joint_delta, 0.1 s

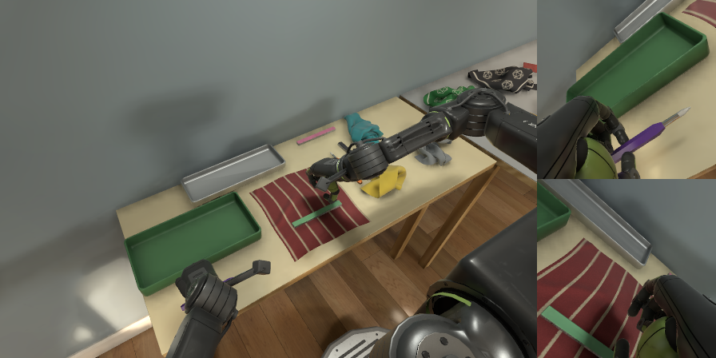R joints 79 20 -95 108 40 -83 89, 470 4 852, 0 0 -100, 100 6 0, 17, tips 17 24 107, 17 69 108, 6 43 74, -10 41 66, -21 39 59. L joints 95 93 -119 129 -139 47 -122, 374 366 833, -1 0 -100, -100 -3 1, 2, tips 17 -34 106, 18 -58 108, 6 -44 65, -10 -42 57, -22 -41 52. Torso joints 380. Base. Camera 53 390 1515, 59 -32 -74, -50 -87 -2

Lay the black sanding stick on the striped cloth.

R516552508514524558417501t500500500i499500499m500500500r500500500l500500500 L500500500500500500500498t501498498i501503499m500500500r500500500l501501501 B500500500
